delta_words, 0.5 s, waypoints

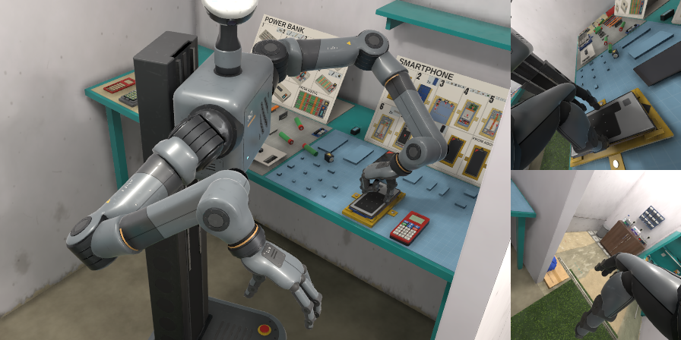R 60 772 711, 0 100 0, 95 0 -32, 96, tips 17 -13 122, 29 106 123, 6 107 125, -18 107 121. L 359 985 1313, 0 100 1, 87 0 -50, 35, tips 15 -11 124, 27 -80 125, 6 -45 64, -14 -43 57. Base. Camera 1026, 1 57 82, 100 -2 0

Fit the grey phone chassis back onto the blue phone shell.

R right 0t500500500i500500500m500500500r500500500 L down 9 close 15t503480497i498520496m500500500r500500500 B500500500
